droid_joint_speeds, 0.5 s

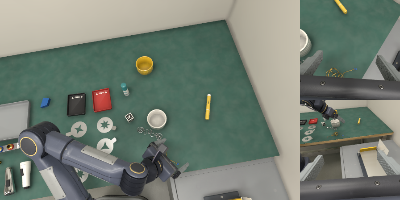R joints -15 19 -13 95 55 77 69, 444 -30 245, -4 93 -36, 100 6 4, 110. L joints -54 -44 -50 131 90 -67 73, 340 449 124, 55 41 -73, 67 -74 9, 110. Torso joints 459. Camera 294 357 880, -6 37 -93, 100 2 -5

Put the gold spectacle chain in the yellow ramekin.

[0.00, 0.00, 0.00, 0.01, 0.00, 0.00, -0.01, 0.00, -0.17, -0.17, -0.07, 0.02, 0.13, -0.43, -0.08, 0.00, 0.003]
